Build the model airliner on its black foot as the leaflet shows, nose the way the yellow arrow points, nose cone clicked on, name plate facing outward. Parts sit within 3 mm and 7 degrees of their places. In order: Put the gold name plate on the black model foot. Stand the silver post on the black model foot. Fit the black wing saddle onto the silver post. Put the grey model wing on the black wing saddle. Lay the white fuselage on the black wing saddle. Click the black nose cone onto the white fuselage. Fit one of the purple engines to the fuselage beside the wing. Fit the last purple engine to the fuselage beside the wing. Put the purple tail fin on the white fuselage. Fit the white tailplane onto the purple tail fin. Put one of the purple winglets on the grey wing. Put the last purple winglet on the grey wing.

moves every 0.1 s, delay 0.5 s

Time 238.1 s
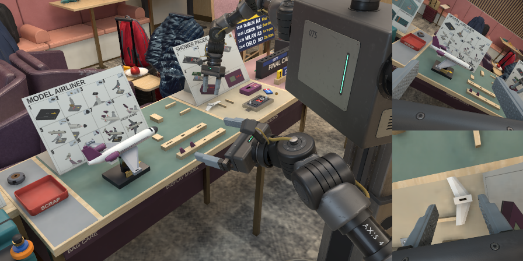C531 R506678627486595473426508566060e557571617 L502610422426519565558470576110e580626328

R499522500501500496500
R501519500
R501514499
R501507500
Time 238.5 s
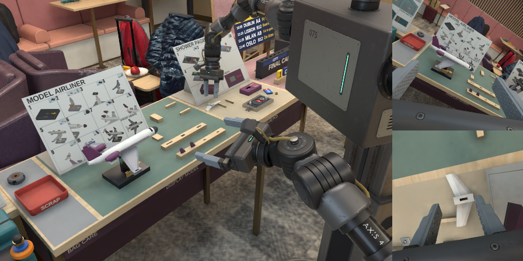C531 R506684627496596474427515567050e550573616 L502610423426519565558470576110e580626328

R501502500
hold
R500500500500500500460
R500499500500500500460
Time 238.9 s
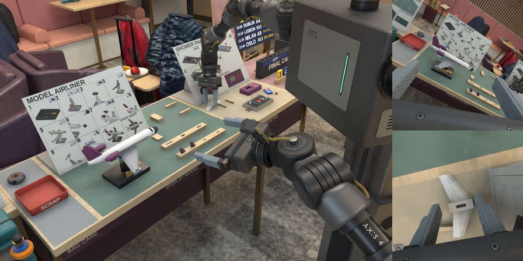C531 R506692626501597475428518567050e539576613 L502610423426519565558470576110e580626328

R500500500500500500460
R500500500500500500460
R500500500500500500490
R500500500500500500490
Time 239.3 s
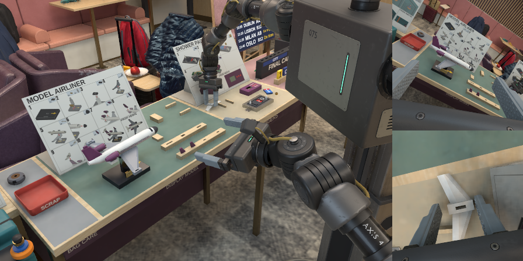C531 R506694626501597475428518567050e538577612 L502610422426519565558470576110e580626328

R500499500500500500490
R500492500
R499483499500501500500
R495474494500505500500e517487505 Le500501500
R488469488500509501500
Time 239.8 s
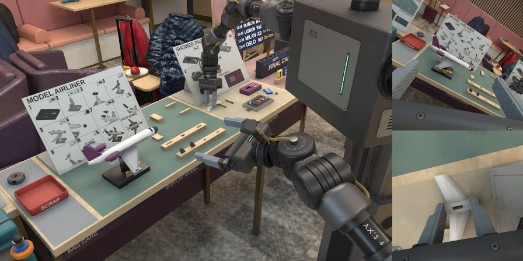C531 R506693627501597475428518567035e538577612 L502610422426519565558470576110e580626328

R481468480501514501500
R471469473501517502500
R468473470500518502500
R467474468500519502500
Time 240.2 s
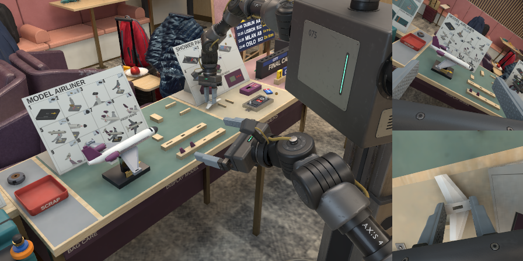C531 R506689626501597475429518568035e540575613 L502610423426519565558470576110e580626328

R467476468501519502500
R467477468501519502500
R466478467501519502500
R466478467501519502500
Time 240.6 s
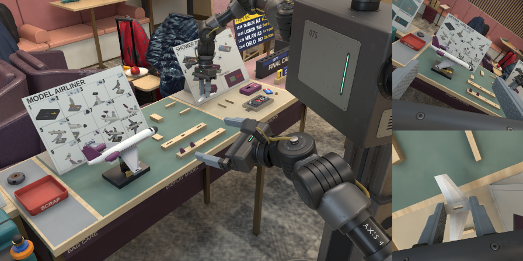C531 R497676617493597477445515582035e548570616 L502610422426519565558470576110e580627328

R466479468501519501500
R466480468502519501500
R466481467502519501500
R466481467502519501500
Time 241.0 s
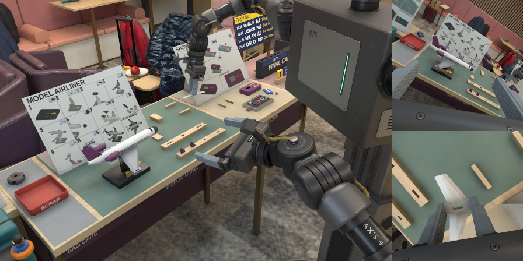C531 R484666603485597481469513594035e550569616 L502610423426519565558470576110e580627328

R467482467502519501500
R466483465502519501500
R466485466502519501500e454498478 Le500500500
R465485466502519501500
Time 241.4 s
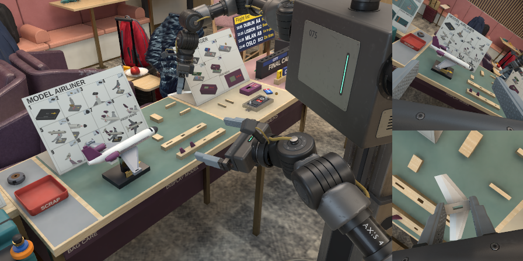C531 R470657589478597489496510599035e542570614 L502610423426519565558470576110e580627328

R465487467502519501500
R467492466502518500500e451489465 Le500499500
R473499472502515500500e459487467
R481503481502512500500e471490474
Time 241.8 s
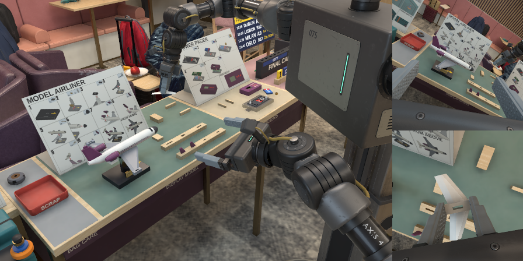C531 R456650574475597498524508597035e527572608 L502610423426519564558470576110e580627328

R491505490501507500500e486494486
Re496498496
hold
hold
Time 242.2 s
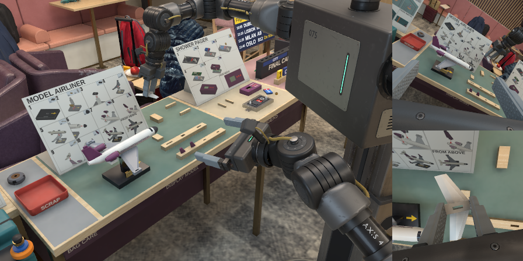C531 R443645559475597507548506588035e507569595 L502610423426519564558470576110e580627328

hold
hold
hold
R500499499
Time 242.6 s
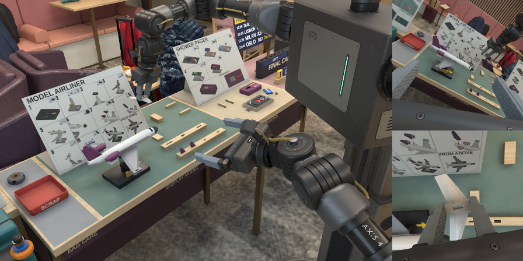C531 R439646556476596511555505583035e499566587 L502610422426519565558470576110e580627328

R500499500
hold
hold
hold
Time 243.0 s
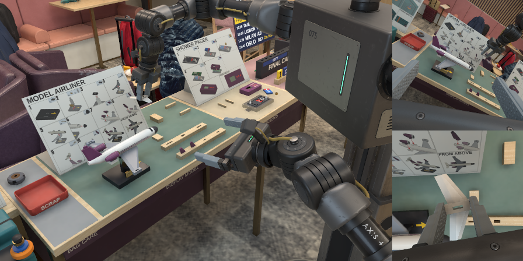C531 R439647556476596511555505583035e499566587 L502610422426519565558470576110e580627328

B500500504
B500500517
B500500534
R499499497 L500500497 B500500550
R499499496 B500500560
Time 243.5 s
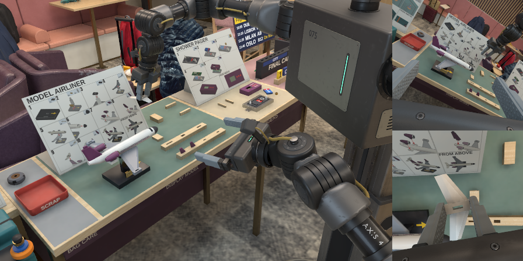C531 R439646556476596511555505583035e499566587 L502610422426519565558470576110e580627328

R500499496 L501500497 B500500566
B500500565
B500500557
B500500545
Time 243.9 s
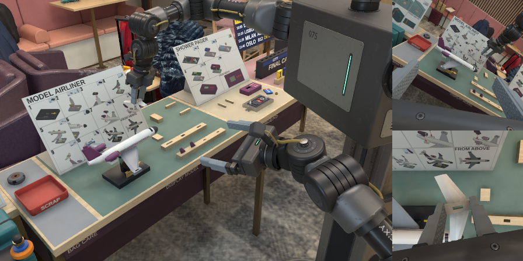C531 R434647545475596509550505587035e494566582 L505610416422519559553470579110e587627327

R500500502 B500500528
L499500502 B500500512
R500501503
L499500502
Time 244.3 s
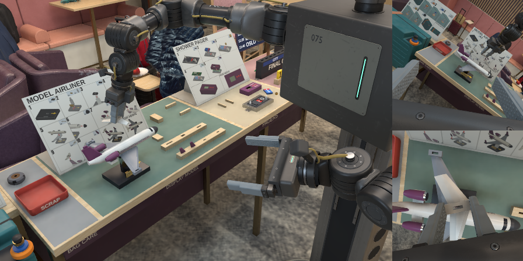C531 R422646509474596504532504595035e473566559 L517610397412519543537470588110e614626325

R500500502
hold
hold
hold
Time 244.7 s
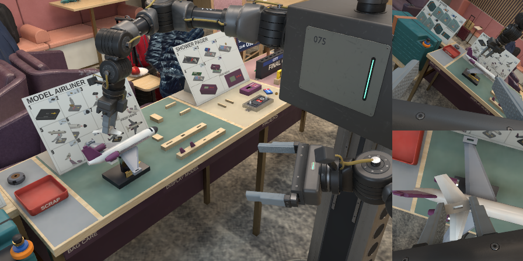C531 R419646496474596503525504597035e465566546 L522610391409519537531470590110e627626327

hold
R500499499
R497495494500504500500
R494491486501508500500e492489481
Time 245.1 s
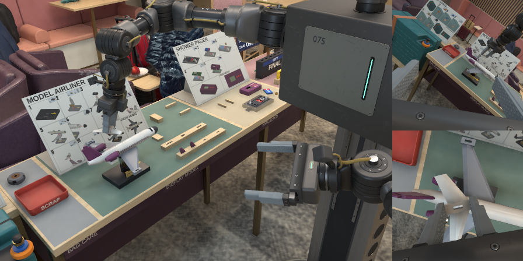C531 R419646497474596502525505597035e466566547 L522610391409519537531470590110e626627327

R490490476502511500500e487480465
R486492469502514500500e485478453
R484493465502516500500e486479445
R483494465502516501500e489482442
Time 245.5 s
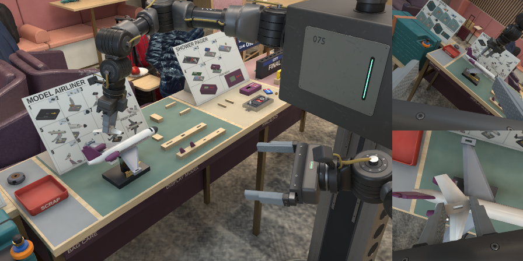C531 R419646497474596502526505596035e466566547 L521610392409519537531470590110e626627327

R484497467502516501500e492489441
R485499468502515500500e495495440
R489502474502512500500e498501451
R492505481501509500500e500504465
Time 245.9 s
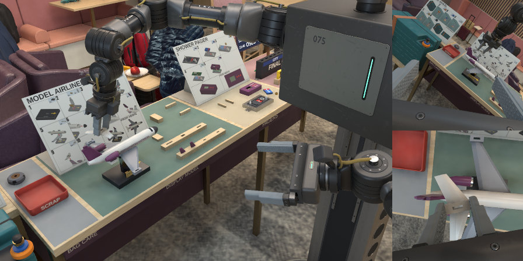C531 R415642486475596509543503590035e461560533 L522610391409519537531470590110e626627327

R496504491e500504483
hold
R501500501500500501500
R501500501
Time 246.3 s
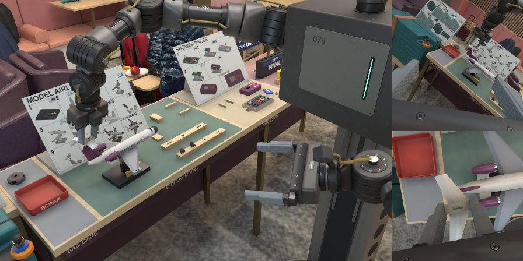C531 R409641472478596517562500579035e459555508 L522610391409519537531470590110e626627327

hold
R499501501500500499500
R497503508500499498500
R495505516500499497500
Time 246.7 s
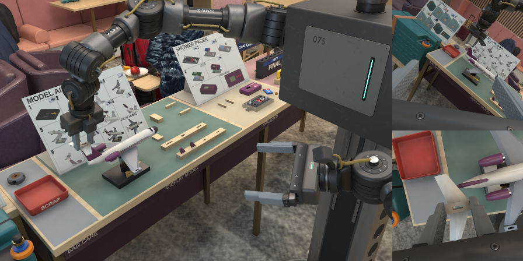C531 R407643469478596519566500575035e459556498 L522610391409519537531470590110e626627327

R494507520499499497500
R495508517499499498500
R497507509
R499504502
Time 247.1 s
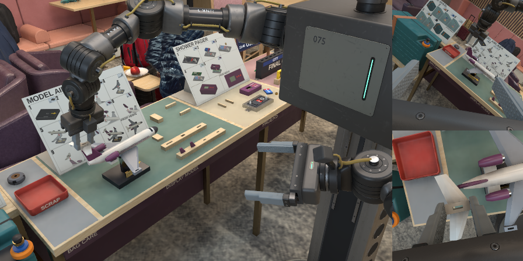C531 R407643469479596519566500575035e459556499 L522610391409519537531470590110e626627327

R500503499
R501502499
R501502500
R500502501
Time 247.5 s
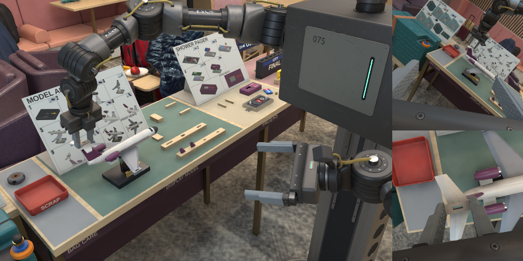C531 R404646476482597518565498576035e459558502 L521610392409519537531470590110e626627327

R500502500
R500501499
R500501498
R500501499
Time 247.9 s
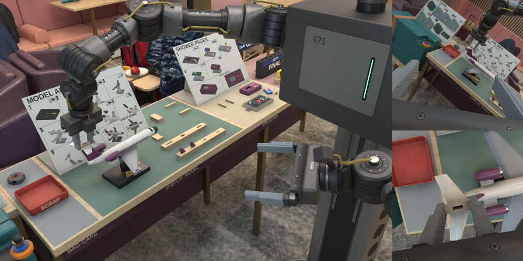C531 R404647476482597518565498576035e458559502 L522610391409519537531470590110e626627327

R501502501
hold
hold
R500500500
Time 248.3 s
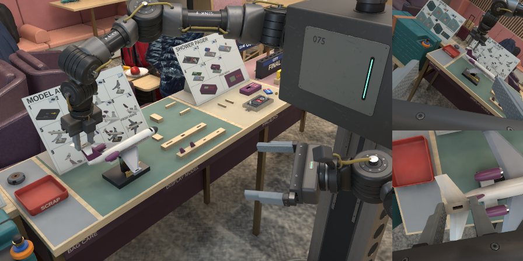C531 R404648476482597518565498576035e458560502 L522610391409519537531470590110e626627327

hold
hold
R500501500
R500503500500500500515
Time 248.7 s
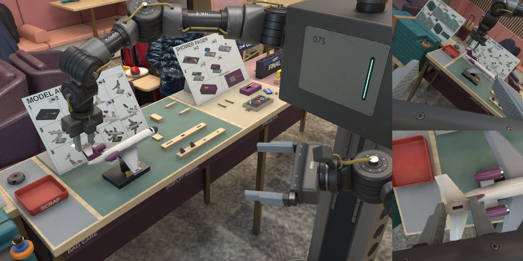C531 R404649476482597518565498576035e458560502 L522610391409519537531470590110e626627327

hold
hold
hold
R501498501500499500500
R503488502500497500500
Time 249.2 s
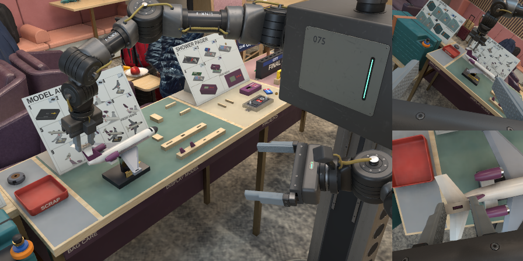C531 R404649476482597518565498576035e458560502 L522610391409519537531470590110e626627327

R507478505500495500500
R517480513500490500500
R528490520500484501479
R534498523500481501500
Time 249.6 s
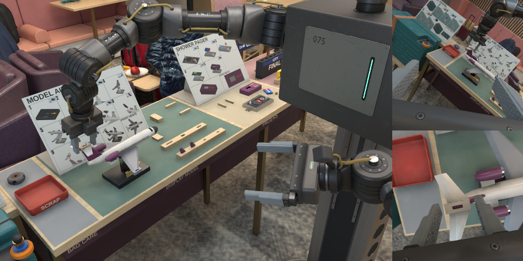C531 R404650476482597518565498576050e458561502 L522610391409519537531470590110e626627327

R536502523500481501500
R535506522500481500500e512498546
R535508521500481500500
R536509521500481500500
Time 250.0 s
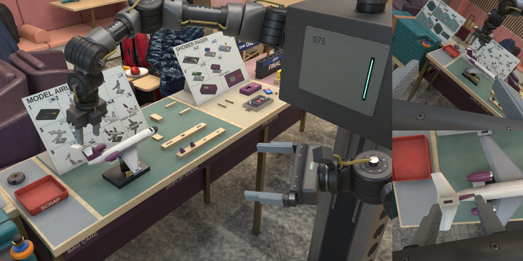C531 R409643480479596516556498583050e459556510 L522610391409519537531470590110e626627327

R535509522500481501500
R535510523500481501500
R535512523500481500500
R535513521500481500500
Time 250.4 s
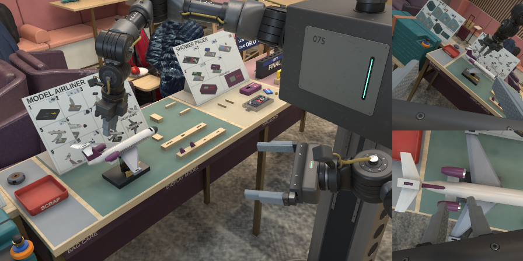C531 R424644490474596510531499595029e462554532 L522610392409519537531470590110e626627327

R534513520500481501500
R534513521500481501500
R534514521499482500500
R535516521499481500500
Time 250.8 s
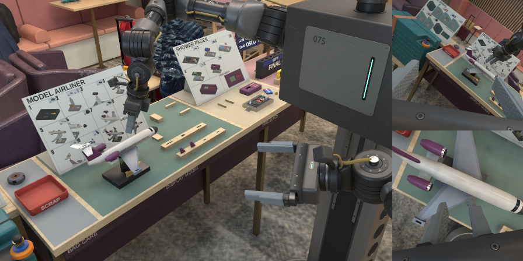C531 R438648500471596502503499600029e468557550 L522610391409519537531470590110e626627327

R533517521499481501500
R533519520500481501500
R532521519500481501500e543513530
R531524517499481500500e541507524
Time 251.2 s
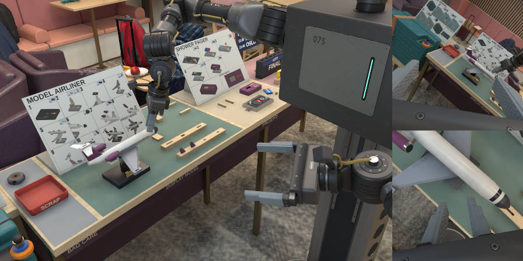C531 R452654509470595494475499597029e478565568 L522610391409519537531470590110e626627327

R527526516499482500500e535502520
R519525512499484501500e522498511
R512521507499488501500e507493504
R505512503500494500500e500496501
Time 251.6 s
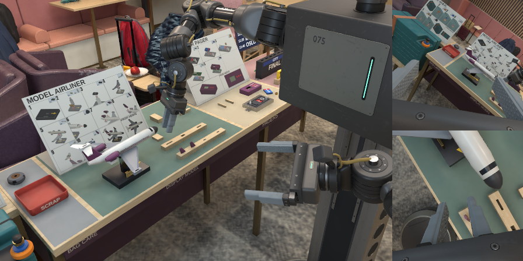C531 R466662518473595485450499587029e495575584 L522610392409519537531470590110e626627327

Re499499501
hold
R501500500
R501502500
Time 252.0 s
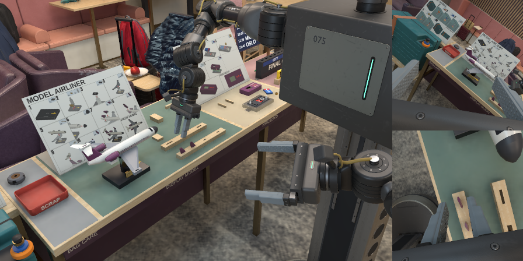C531 R476672525476595478431500572029e508576592 L522610392409519537531470590110e626627327

R501511500
R500521500499500500500e484497492
R500528500e477498487
R501529501e475501486
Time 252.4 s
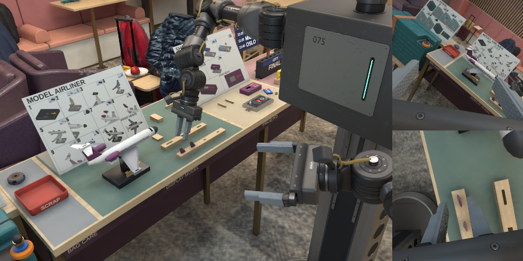C531 R476674525477595477428500570029e508575592 L521610391409519537531470590110e626627327

R501523501
R501516500
R500508500
hold
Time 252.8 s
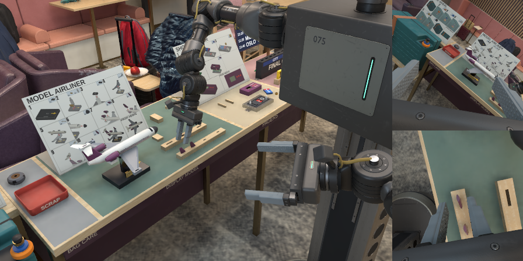C531 R476680525477594476428500570029e505574590 L522610391409519537531470590110e626627327

hold
R501499499500500500471
hold
hold
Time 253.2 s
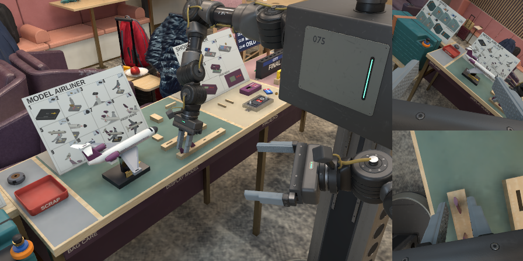C531 R477689525477594476428500570029e497575585 L521610391409519537531470590110e626627327

hold
hold
R500500500
R500499500
R500492500
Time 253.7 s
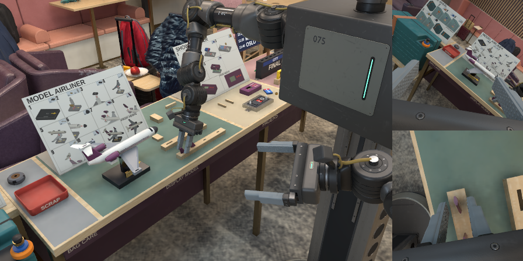C531 R477689525477594476428500570022e496576584 L522610391409519537531470590110e626627327

R499482499
R496471499e515490510
R492462497
R482458494500499500500
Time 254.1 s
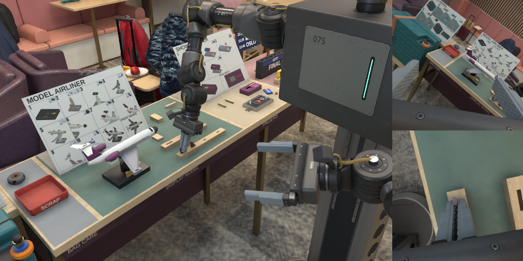C531 R477689525477594476428500570004e496576584 L522610391409519537531470590110e626627327

R470458490
R461461488
R456467487501500499500
R452471486501499499500
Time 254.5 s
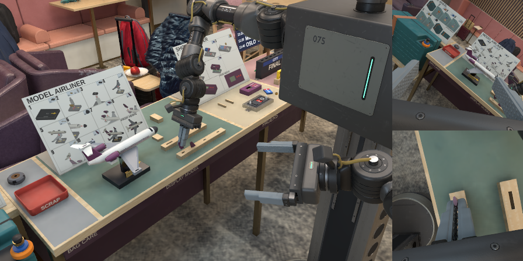C531 R476680525477594476428500570004e500573588 L522610392409519537531470590110e626627327

R449475487
R448479488
R447483489500499501500
R445488491
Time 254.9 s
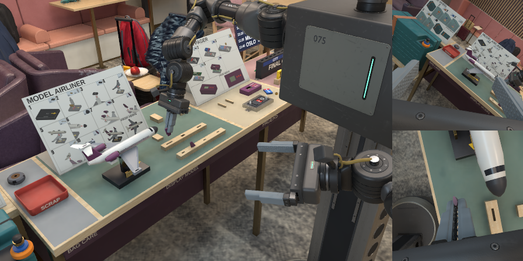C531 R463663520477594476428500569004e502571589 L522610391409519537531470590110e627627327

R443492493
R443498497
R443504501500499501500
R447513508e473503469
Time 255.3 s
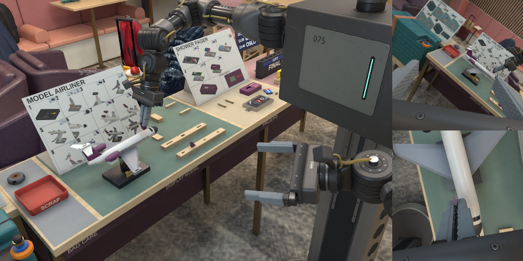C531 R442653514479595476427501568004e491571581 L522610391409519537531470590110e626627327

R452520513
R462522516501500501500
R475521515
R487513511
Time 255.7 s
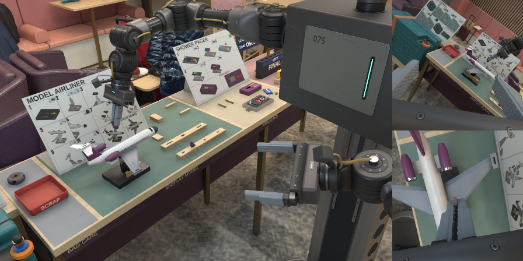C531 R418651511479594475426501567004e479573569 L522610391409519537531470590110e626627327

hold
hold
hold
hold
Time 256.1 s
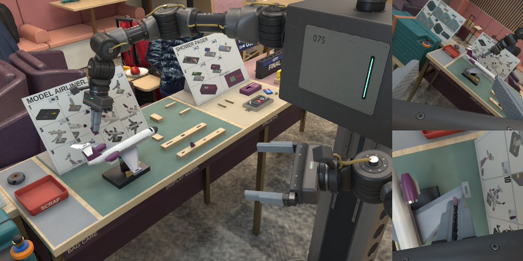C531 R400658515479595475425501567004e470575555 L521610391409519537531470590110e627627327

hold
R500501500
R500501500
hold
